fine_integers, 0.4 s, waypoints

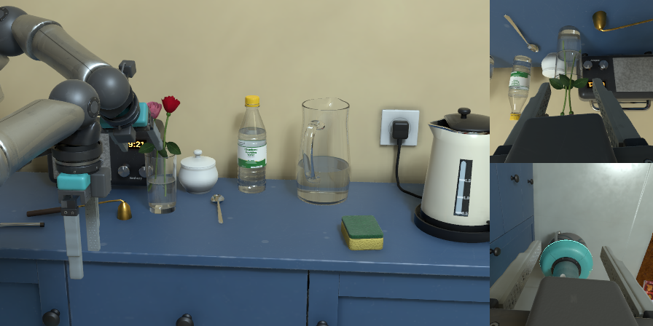R 401 3 127, 0 0 -100, 0 -100 0, 80. L 407 375 180, 5 75 -66, -100 0 -7, 56. Camera 716 -982 620, -8 94 -33, 100 8 0
40100,303,12708,-31411,7,0,8000,40670,37459,18009,-17243,16708,7043,5582

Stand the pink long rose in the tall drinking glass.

done
